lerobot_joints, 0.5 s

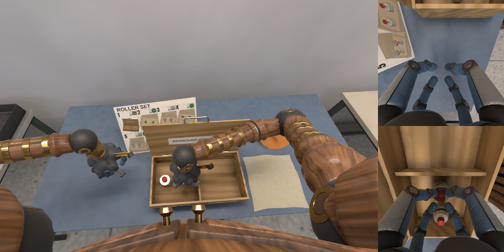R joints 33 56 -122 131 44 -91 -27, 307 0 102, 0 0 -100, -71 71 0, 36, tips 0 -28 179, 28 0 179, -1 28 179, -28 0 179. L joints 78 86 -131 141 -126 69 -63, 359 321 158, 0 -1 -100, -71 -71 1, 33, tips 0 27 179, 27 0 179, 0 -26 178, -27 0 179. Torso joints 495. Base. Camera 103 -2 924, 52 -4 -86, -7 -100 0
{"right_j1.pos": 32.6, "right_j2.pos": 56.0, "right_j3.pos": -122.4, "right_j4.pos": 130.7, "right_j5.pos": 44.2, "right_j6.pos": -91.5, "right_j7.pos": -27.5, "right_grip.pos": 18, "right_thumb_x.pos": 0.0, "right_thumb_y.pos": -27.6, "right_thumb_z.pos": 178.9, "right_index_x.pos": 27.8, "right_index_y.pos": -0.1, "right_index_z.pos": 178.5, "right_middle_x.pos": -0.5, "right_middle_y.pos": 27.7, "right_middle_z.pos": 178.7, "right_ring_x.pos": -27.7, "right_ring_y.pos": 0.1, "right_ring_z.pos": 178.5, "left_j1.pos": 77.7, "left_j2.pos": 85.8, "left_j3.pos": -131.0, "left_j4.pos": 140.8, "left_j5.pos": -126.3, "left_j6.pos": 68.7, "left_j7.pos": -63.5, "left_grip.pos": 17, "left_thumb_x.pos": 0.0, "left_thumb_y.pos": 26.6, "left_thumb_z.pos": 178.8, "left_index_x.pos": 27.0, "left_index_y.pos": -0.3, "left_index_z.pos": 178.8, "left_middle_x.pos": -0.3, "left_middle_y.pos": -26.1, "left_middle_z.pos": 178.4, "left_ring_x.pos": -26.9, "left_ring_y.pos": 0.4, "left_ring_z.pos": 179.2, "t1.pos": 494.7, "forward.pos": 0.0, "left.pos": 0.0, "turn_left.pos": 0.0}

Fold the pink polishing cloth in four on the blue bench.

{"right_j1.pos": 37.5, "right_j2.pos": 60.7, "right_j3.pos": -119.7, "right_j4.pos": 138.2, "right_j5.pos": 49.2, "right_j6.pos": -94.4, "right_j7.pos": -28.1, "right_grip.pos": 25, "right_thumb_x.pos": 0.0, "right_thumb_y.pos": -36.6, "right_thumb_z.pos": 178.9, "right_index_x.pos": 35.9, "right_index_y.pos": -0.1, "right_index_z.pos": 178.5, "right_middle_x.pos": 0.5, "right_middle_y.pos": 36.7, "right_middle_z.pos": 178.7, "right_ring_x.pos": -36.8, "right_ring_y.pos": 0.1, "right_ring_z.pos": 178.6, "left_j1.pos": 77.6, "left_j2.pos": 85.8, "left_j3.pos": -131.0, "left_j4.pos": 140.8, "left_j5.pos": -126.3, "left_j6.pos": 68.8, "left_j7.pos": -63.3, "left_grip.pos": 17, "left_thumb_x.pos": 0.0, "left_thumb_y.pos": 26.5, "left_thumb_z.pos": 178.7, "left_index_x.pos": 26.9, "left_index_y.pos": -0.4, "left_index_z.pos": 178.7, "left_middle_x.pos": -0.3, "left_middle_y.pos": -26.9, "left_middle_z.pos": 177.8, "left_ring_x.pos": -26.8, "left_ring_y.pos": 0.4, "left_ring_z.pos": 179.2, "t1.pos": 494.6, "forward.pos": 0.0, "left.pos": 0.0, "turn_left.pos": 0.0}
